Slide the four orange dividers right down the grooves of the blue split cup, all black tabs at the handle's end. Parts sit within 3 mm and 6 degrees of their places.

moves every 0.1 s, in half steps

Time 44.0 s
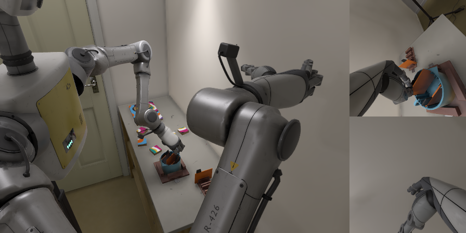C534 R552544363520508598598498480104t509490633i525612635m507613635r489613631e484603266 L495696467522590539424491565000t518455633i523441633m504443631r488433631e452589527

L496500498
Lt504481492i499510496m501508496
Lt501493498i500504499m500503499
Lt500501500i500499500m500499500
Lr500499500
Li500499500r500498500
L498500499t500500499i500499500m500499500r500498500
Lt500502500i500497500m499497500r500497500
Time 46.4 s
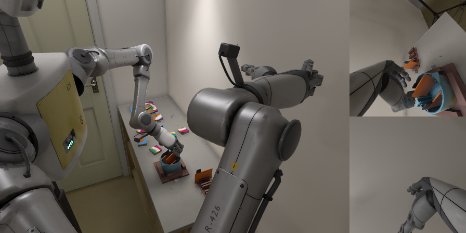C534 R552544363520508598598498480104t509490633i525612635m507613635r489613631e484603266 L492693463529585544421496561040t514475634i526414636m506424635r489423631e453594525

L454490488509490478500i499509499
L462500499507494486500i499509499
L479504503
hold
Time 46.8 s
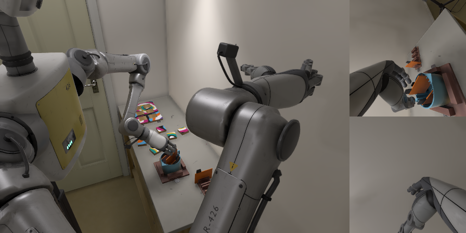C534 R552544363520508598598498480104t509490633i525612635m507613635r489613631e484603266 L485692462536579549418503557035t514475634i525423635m506424635r489423631e450603524

hold
L498498499
hold
L495502502501502498500e504496500
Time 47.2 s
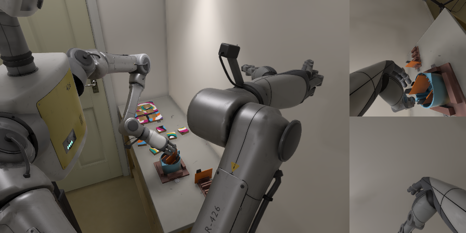C534 R552544363520507598598498480104t509490633i525612635m507613635r489613631e484603266 L485692462536579550418502557035t514475634i525423635m506424635r489423631e450603524

L494510504501506498500e505496498
L496520503
L499528502
L499532502
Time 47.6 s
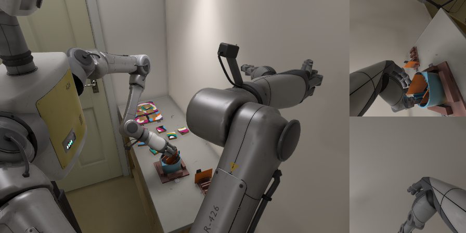C534 R552544363520508598598498480104t509490633i525612635m507613635r489613631e484603266 L485696463538578549419503559035t514475634i525424635m506424635r489423631e450604524

L497536501
L497536501
L497530501i501500501
L497518501e508508493
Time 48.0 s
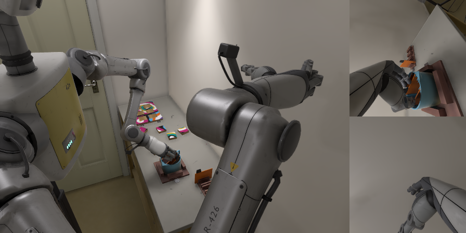C534 R552544363520507598598498480104t509490633i525612635m507613635r489613631e484603266 L485702463539578549419503559035t514475634i524424635m506424635r489423631e450609522

L497508501
hold
hold
L495484497i501501500m500502500r500502500
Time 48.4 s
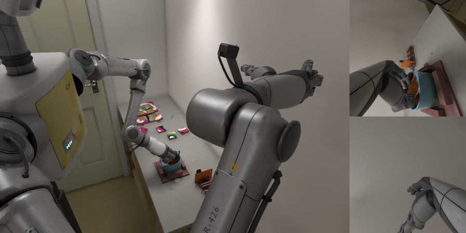C534 R552544363520507598598498480104t509490633i525612635m507613635r489613631e484603266 L485703463539578549419504559034t514475634i524425635m506424635r489423631e450609521

L494458490t501496500i501504500m500505500r500505500
L496432482498502504500t501493501i500505500r500505500e508462511
L500422478496506504500t501491501i500505500m500505500r500505500e511446514
L528444476490514511500t501497500i500505500m500505500r500505500
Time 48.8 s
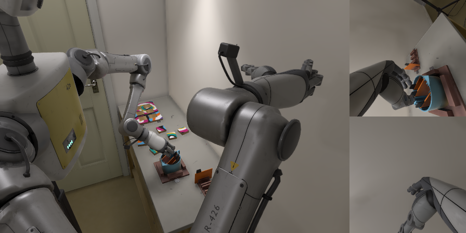C534 R552544363520507598598498480104t509490633i525612635m507613635r489613631e484603266 L485691460538580547420503560024t515469635i525430635m506429635r489429631e451602524

L555476474484522519500t501496500i500504500r500505500
L569492474480526521500t501494498i500504499m500502499r500503500
L572496476479526523500t500499500i500501500m500501500
L572496476478524522500t500499500i500501500e530446493
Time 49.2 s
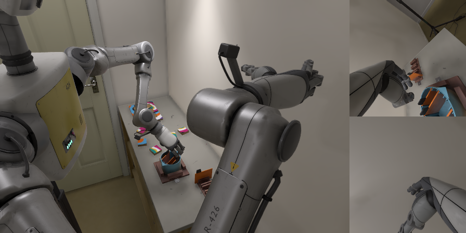C534 R552544363520507598598498480104t509490633i525612635m507613635r489613631e484603266 L498688454532590530432500573014t516463633i525434635m506433635r489433631e455588525

L572496476478524522500t500495499i499504500m500502500
L572494476478526522500t499500500i500501500m501500500
L573494474478526522500i500499500m501500500
L572496473479526523500m500499500
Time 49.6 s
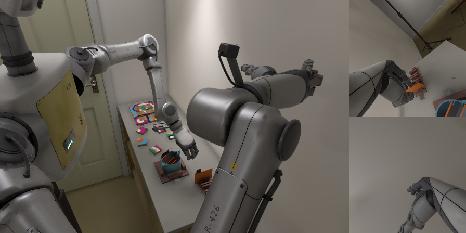C534 R552544363520507598598498480104t509490633i525612635m507613635r489613631e484603266 L513688448520597510446502584013t516463634i525435635m507434635r489433631e461582523

L572498476480524521500
L565504477481522520500
L555510480483518516500
L534518486488512510500
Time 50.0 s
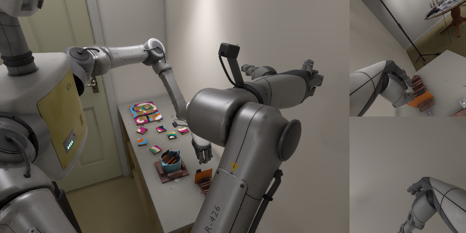C534 R552544363520508598598498480104t509490633i525612635m507613635r489613631e484603266 L527689442506600495460507591015t516465634i525434635m506433635r489433631e469587517

L514522494493506505500
L503516499
L498506499
hold
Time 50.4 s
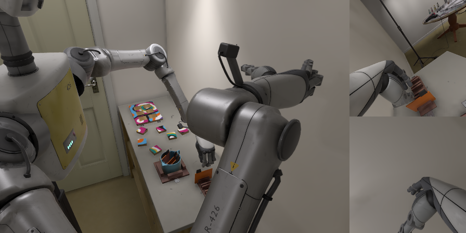C534 R552544363520508598598498480104t509490633i525612635m507613635r489613631e484603266 L529693441503600491462509592015t516465634i525434635m506433635r489433631e470591515

hold
L487508496
L476520490
L472534488
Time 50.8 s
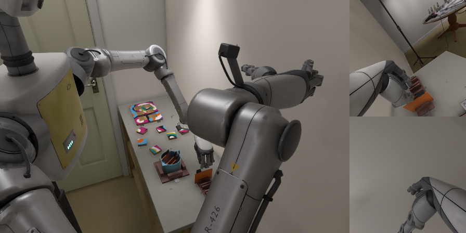C534 R552544363520507598598498480104t509490633i525612635m507613635r489613631e484603266 L527695440503600492462509592015t516465634i525434635m506433635r489433631e469593515

L477544493
L486542497
L495532497
L498516499
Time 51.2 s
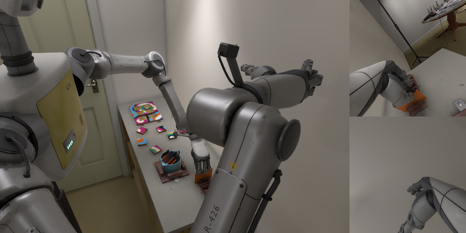C534 R552544363520508598598498480104t509490633i525612635m507613635r489613631e484603266 L524704439503600492462509592015t516465634i525434635m506433635r489433631e467601514

L498504499
hold
hold
Lt501494501i500506500m500507501
Lt504477493i499513495m499512494
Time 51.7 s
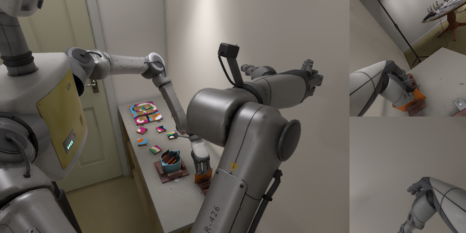C534 R552544363520507598598498480104t509490633i525612635m507613635r489613631e484603266 L524704439503600492462509592013t516464634i525435635m506434635r489433631e467601513

Lt505476492i499513495m499512494
Lt505478490i498513494m499512493
Lt506471484i498512494m500512493
Lt506471483
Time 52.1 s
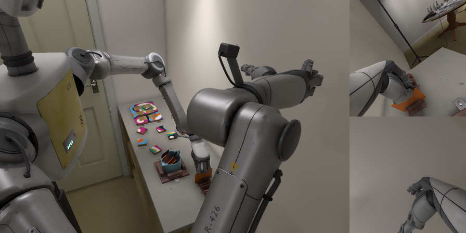C534 R552544363520507598598498480104t509490633i525612635m507613635r489613631e484603266 L524704439503600492462509592000t518454632i525441633m505441633r489433631e467601513

Lm500511493
Lt506473485
hold
Li497513494
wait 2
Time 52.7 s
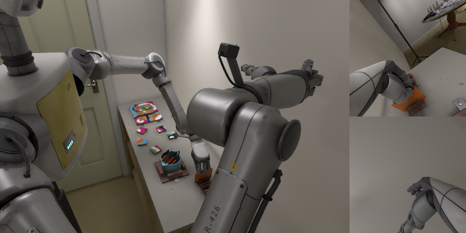C534 R552544363520507598598498480104t509490633i525612635m507613635r489613631e484603266 L524704439503600492462509592000t518453632i524440633m506440632r489433631e467601513

L498480499
L498460499
L498438499
L497424501
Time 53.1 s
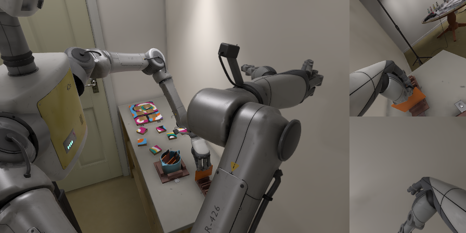C534 R552544363520507598598498480104t509490633i525612635m507613635r489613631e484603266 L524697439504600492462509592000t518453631i524439633m506441632r489433631e468595515

L496414500500504500500
L492414503500510500500
L485420508500526500500
L477432515500540500500
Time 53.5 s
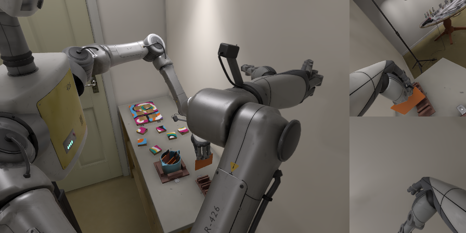C534 R552544363520507598598498480104t509490633i525612635m507613635r489613631e484603266 L523680440504600492471509595000t518453631i523439633m506441632r489433631e468579518

L472458520500552500500
L469484522501558503500
L468496524501560503500
L466498523500562500500
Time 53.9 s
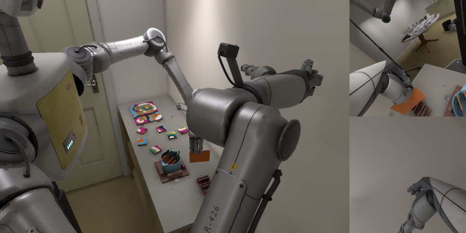C534 R552544363520507598598498480104t509490633i525612635m507613635r489613631e484603266 L516674445500600491510509599000t518453631i523439633m506441632r489433631e470574517

L463500520500562500500
L460500518499562502500
L457500519499562502500
L457500519500562500500
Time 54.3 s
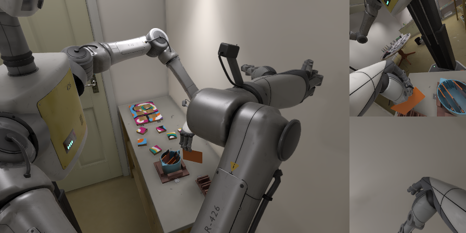C534 R552544363520507598598498480104t509490633i525612635m507613635r489613631e484603266 L508674449497599491552510585000t518453631i523439633m506441632r489433631e473574514

L462500519502562501500
L465500521501562503500
L475500523501562503500
L486500529500562500500
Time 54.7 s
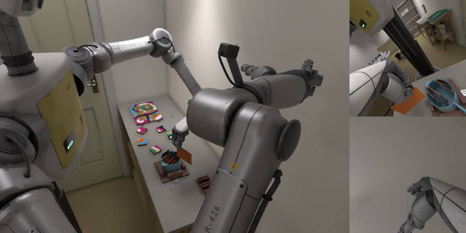C534 R552544363520508598598498480104t509490633i525612635m507613635r489613631e484603266 L502674454493599493584510554000t518453631i523439633m506441632r489433631e478573509

L491500531500562500500
L493500532501562503500
L492500530501562503500
L490500529502562501500
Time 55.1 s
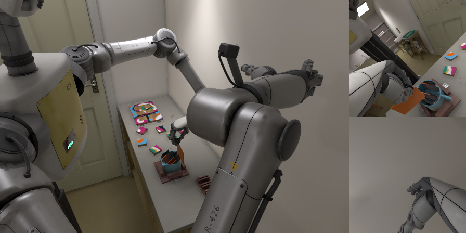C534 R552544363520508598598498480104t509490633i525612635m507613635r489613631e484603266 L500674460490599496599510512000t518453631i523439633m506441632r489433631e483572504

L484500528502562501500
L476500526501562503500e521484475
L474498525499562502500e518482473
L473500522499560502500
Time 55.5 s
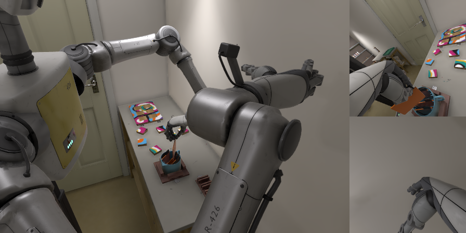C534 R552544363520507598598498480104t509490633i525612635m507613635r489613631e484603266 L496674466489599500594510468000t518453631i523439633m506441632r489433631e487567500

L474508521502554501500
L480516517502546501500
L488528510502528501500
L493528505
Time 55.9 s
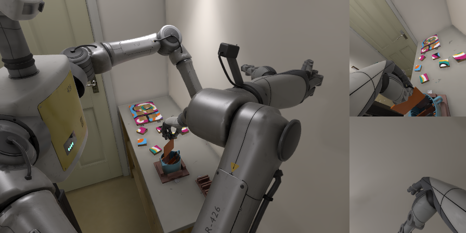C534 R552544363520507598598498480104t509490633i525612635m507613635r489613631e485603266 L493678470489599504580511440000t518453631i523439633m506441632r489433631e489567497

L496518503500502500500
hold
hold
hold
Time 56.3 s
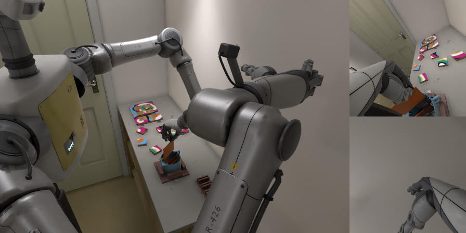C534 R552544363520507598598498480104t509490633i525612635m507613635r489613631e485603266 L492680470489599504579511440000t518453631i523439633m506441632r489433631e489569496

L496502498505506498500
L496506498509512496500
L496510498506512496500
L496512498504510497500
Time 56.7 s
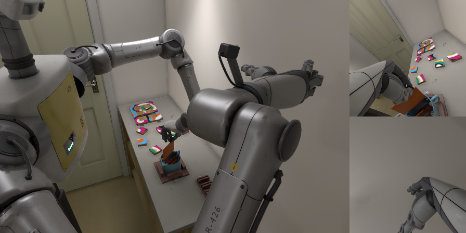C534 R552544363520507598598498480104t509490633i525612635m507613635r489613631e485603266 L492682470492599509575512435000t518453631i523439633m506441632r489433631e491570493

L496516498
L497516501503502499500
L497512501
L497508501
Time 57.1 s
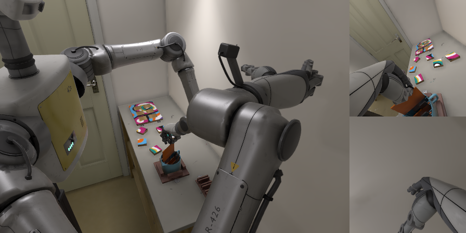C534 R552544363520507598598498480104t509490633i525612635m507613635r489613631e485603266 L492685470493599511574513433000t518453631i523439633m506441632r489433631e492572491

hold
hold
hold
L496504498501498498500
L496512498502498496500
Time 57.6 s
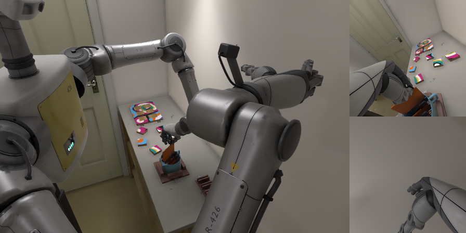C534 R552544363520507598598498480104t509490633i525612635m507613635r489613631e485603266 L492686470493599511574512434000t518453631i523439633m506441632r489433631e492573491

L496520498504500497500
L496528498504500497500
L496536498
L496540498
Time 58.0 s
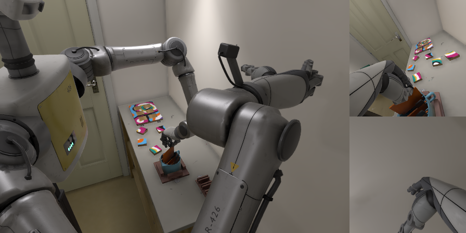C534 R552544363520507598598498480104t509490633i525612635m507613635r489613631e485603266 L492691470494599513574513434000t518452631i523439633m506441632r489433631e493577489

L496538498
L496530498
L496518500
hold
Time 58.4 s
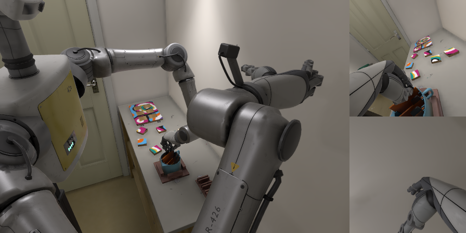C534 R552544363520507598598498480104t509490633i525612635m507613635r489613631e485603266 L492697470494599513574513434000t518452631i523439633m506441632r489433631e494582488

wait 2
Lt503486494i499507497m500506497
Lt500499500i500501500m500501500
Lt500501500i500499500m500499500r500499500
hold
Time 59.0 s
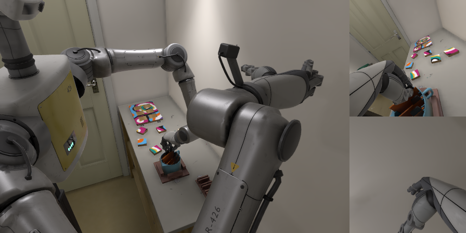C534 R552544363520507598598498480104t509490633i525612635m507613635r489613631e485603266 L492697470495599513574513434000t518455632i524437634m506439632r489433631e494582488

L498500499t500500499i500499500m500499500r500498500
Lt500500499i500499500m500499500r500498500
Lt499505500i500495500m500495500r500495500
Lt498512502i501492501m500491502
Lt498513502i501492501r500498500
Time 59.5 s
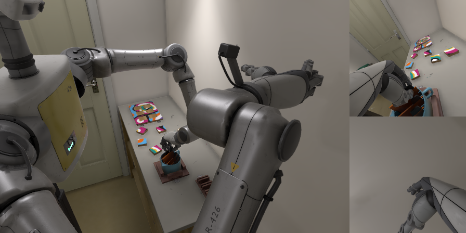C534 R552544363520507598598498480104t509490633i525612635m507613635r489613631e485603266 L492697470495599513574513434010t517459632i524432634m506434632r489428631e494583488

Lt498509502m501495502r500501500
Lt499506502i501499501
L497498501t499506502i500501501m500500501
L497496501t499507502i500502501m500500501
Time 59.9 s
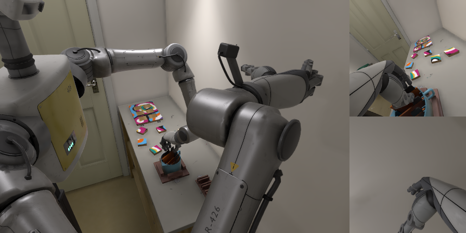C534 R552544363520507598598498480104t509490633i525612635m507613635r489613631e485603266 L492697470495599513574513434021t516466634i525428635m507430634r489429631e494582488

L497496501t499507501i500502500
L498484499500502500500t499507501
L496466496497506501500
L491456487493520501500t500502500
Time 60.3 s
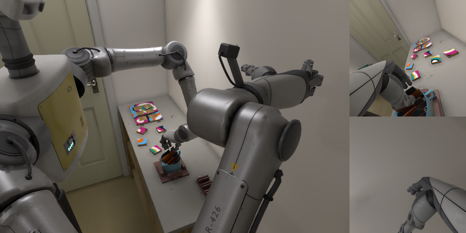C534 R552544363520507598598498480104t509490633i525612635m507613635r489613631e485603266 L492694470495599512573512433027t515472635i525430635m507430635r489429631e493579489

L481462475488540501500t500498500
L476474463484556501500t501497500
L473488455481566502500
L476502459483562503500
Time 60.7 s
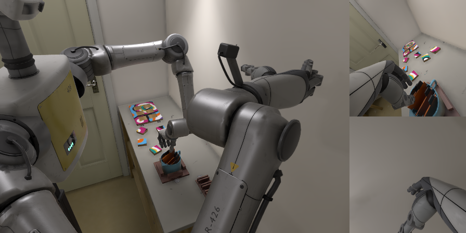C534 R552544363520507598598498480104t509490633i525612635m507613635r489613631e485603266 L488688462497600502543503410024t515470635i525430635m507430635r489429631e495572486

L482514469486546502500
L489524481490528502500
L493530492496514500500
L496526500
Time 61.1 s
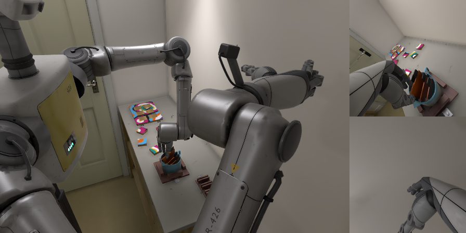C534 R552544362520507598598498480104t509490633i525612635m507613635r489613631e485603267 L485693457496600496519497402024t515470635i525430635m507430635r489429631e497575482

L497512501500500500500
hold
hold
hold
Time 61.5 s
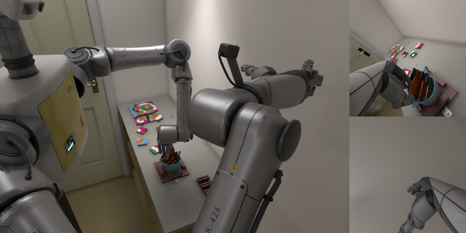C534 R552544363520507598598498480104t509490633i525612635m507613635r489613631e485603267 L485695457496600496519497402024t515470635i525430635m507430635r489429631e497577482

L498510504500504500500
L497522505500508500500
L498530504
L499532502i500498500
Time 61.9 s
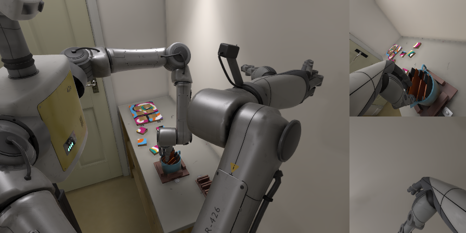C534 R552544362520507598598498480104t509490633i525612635m507613635r489613631e485603266 L485699458495600496516497401023t515470635i524432635m507430635r489429631e497579481

L499530502500502500500
L497526501i501496501
L497516501
Li501496502
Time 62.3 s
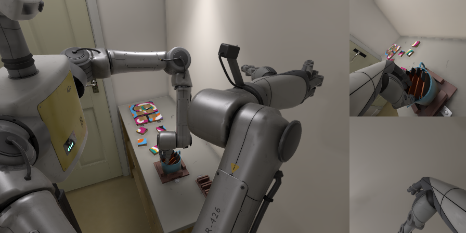C534 R552544362520507598598498480104t509490633i525612635m507613635r489613631e485603267 L485703458495600497515498401024t515470635i525431635m507430635r489429631e497583480

L497506501i501496501
Li501495502
L499502502
L499484502
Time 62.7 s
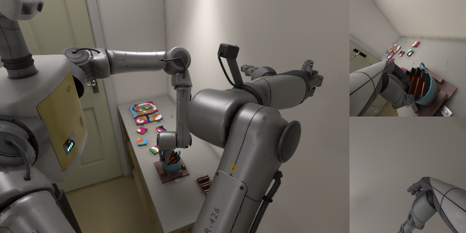C534 R552544362520507598598498480104t509490633i525612635m507613635r489613631e485603267 L485702458495600497515498401024t515470635i525429636m507430635r489429631e497583480

L497460501498500499500i500495501
L492432498500500496500i499500500
L484418496503500490500i499502499
L467424490508498479500i500503499
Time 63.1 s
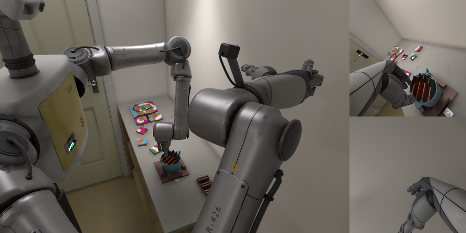C534 R552544363520507598598498480104t509490633i525612635m507613635r489613631e485603267 L484688457501600498515498401025t515470635i525428636m507430635r489429631e497574482

L453438483514498471500
L452452480515500470500
L458462481513500473500
L469472487508498479500
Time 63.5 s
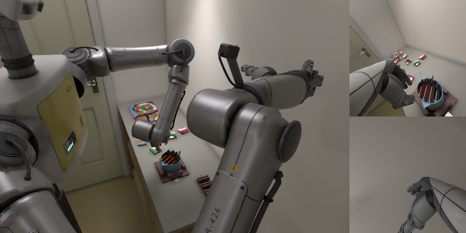C534 R552544362520507598598498480104t509490633i525612635m507613635r489613631e485603267 L475678454521598507515504401024t515470635i525429635m507430635r489429631e501574472

L477482493504500487500e510510467
L487490498504500493500
hold
L497500501
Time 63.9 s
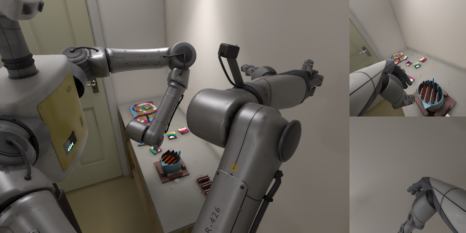C534 R552544362520507598598498480104t509490633i525612635m507613635r489613631e485603267 L474677453526596509516505401024t515470635i525429635m507430635r489429631e502575467

hold
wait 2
L495500502
L495502502
hold
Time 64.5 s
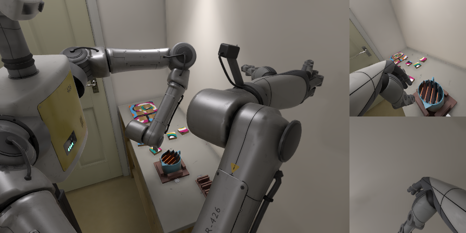C534 R552544362520507598598498480104t509490633i525612635m507613635r489613631e485603267 L473677453526596509516505401024t515470635i525429635m507430635r489429631e502576467

hold
hold
hold
hold
